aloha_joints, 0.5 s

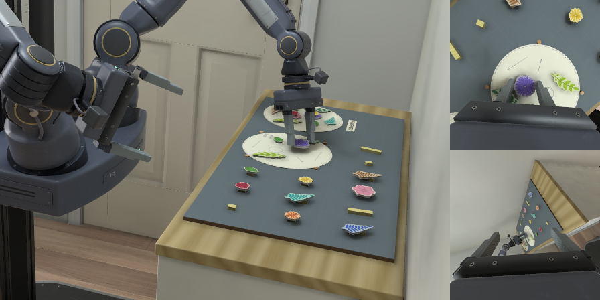R joints -32 -16 -72 114 40 62 159, 371 -343 248, 66 63 -42, -30 -29 -91, 110. L joints 19 36 17 98 -25 35 -35, 531 217 39, 23 -23 -94, -71 -71 0, 47. Torso joints 455. Base. Camera 724 -1320 653, -22 89 -39, 96 27 8
[0.327, 0.625, 0.290, 1.713, -0.435, 0.617, -0.605, 0.43, -0.557, -0.285, -1.264, 1.998, 0.702, 1.081, 2.769, 1.00, 0.455, 0.000, 0.000, 0.000]

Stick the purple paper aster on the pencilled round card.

[0.325, 0.651, 0.276, 1.718, -0.447, 0.585, -0.599, 0.43, -0.558, -0.285, -1.264, 1.998, 0.702, 1.081, 2.769, 1.00, 0.455, 0.000, 0.000, 0.000]
